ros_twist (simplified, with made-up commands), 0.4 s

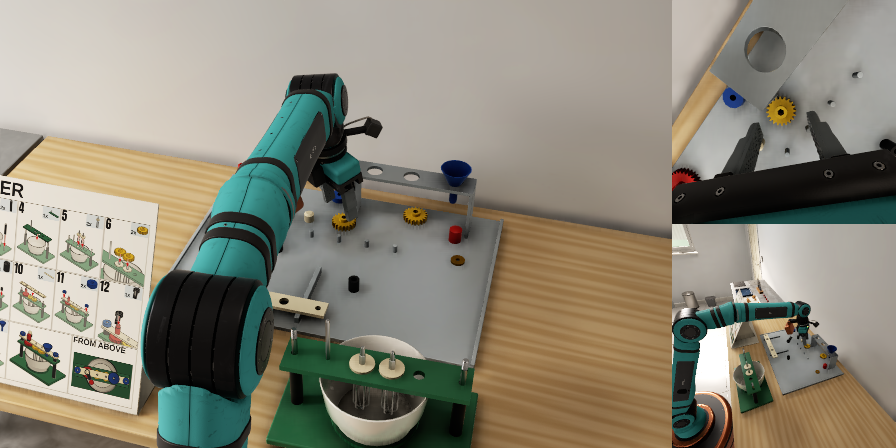R 873 99 922, 16 -11 -98, -57 -82 0, 56. Base. Camera -219 -282 1801, 74 26 -62, 33 -94 0

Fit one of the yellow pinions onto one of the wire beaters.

twist: {linear: {x: 0.002, y: -0.005, z: -0.019}, angular: {x: 0.00, y: 0.00, z: 0.00}}
gripper: {position: 0.056}
cmd_vel: {linear: {x: 0.000, y: 0.000}, angular: {z: 0.000}}
